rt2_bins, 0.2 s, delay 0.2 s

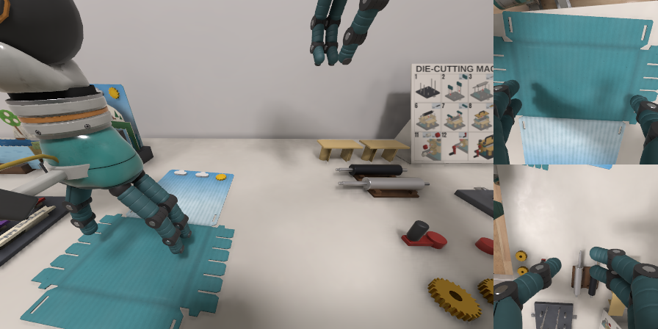R 439 -221 272, 0 0 -100, 99 -15 0, 31, tips 0 -25 146, 12 24 147, -12 23 147. L 384 93 54, 0 -1 -100, 38 93 -1, 125, tips 0 71 146, 12 -70 147, -12 -70 147. Base. Head -15 30. Camera 195 -23 249, 84 -22 -50, -26 -97 0

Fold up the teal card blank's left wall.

0 128 128 128 128 128 128 191 128 128 128 128 128 128 128 128 128 128 128 120 128 128 128 3 128 128 128 128 128 128 128 128 128 128 128 128 128 128
